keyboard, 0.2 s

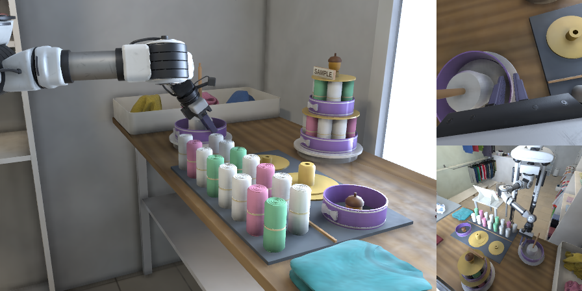R -21 371 1317, 51 83 24, 43 0 -90, 18. Base. Camera 449, 0 31 95, 100 0 0

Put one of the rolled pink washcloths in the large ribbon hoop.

> a1 r34 s10 e1
